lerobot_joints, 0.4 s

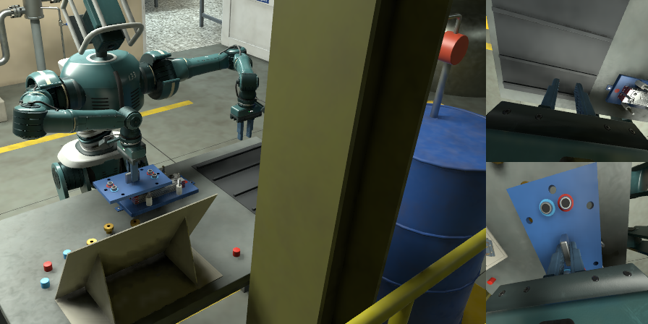R joints 105 28 -104 124 -83 77 7, 326 -62 128, 1 0 -100, -100 4 -1, 12. L joints 127 83 -121 118 -83 93 34, 359 382 168, -1 0 -100, -1 -100 0, 30. Torso joints 412. Base. Camera 1640 -743 1041, -65 57 -50, 63 77 6
{"right_j1.pos": 105.1, "right_j2.pos": 27.5, "right_j3.pos": -104.2, "right_j4.pos": 124.2, "right_j5.pos": -83.2, "right_j6.pos": 76.8, "right_j7.pos": 6.7, "right_grip.pos": 11, "left_j1.pos": 126.9, "left_j2.pos": 82.8, "left_j3.pos": -121.0, "left_j4.pos": 118.1, "left_j5.pos": -83.3, "left_j6.pos": 93.2, "left_j7.pos": 33.7, "left_grip.pos": 27, "t1.pos": 412.4, "forward.pos": 0.0, "left.pos": 0.0, "turn_left.pos": 0.0}

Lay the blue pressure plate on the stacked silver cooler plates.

{"right_j1.pos": 106.2, "right_j2.pos": 10.4, "right_j3.pos": -99.8, "right_j4.pos": 121.5, "right_j5.pos": -80.4, "right_j6.pos": 76.5, "right_j7.pos": 19.6, "right_grip.pos": 0, "left_j1.pos": 126.9, "left_j2.pos": 82.9, "left_j3.pos": -120.9, "left_j4.pos": 118.2, "left_j5.pos": -83.3, "left_j6.pos": 93.3, "left_j7.pos": 33.7, "left_grip.pos": 27, "t1.pos": 412.4, "forward.pos": 0.2, "left.pos": 0.0, "turn_left.pos": 0.0}
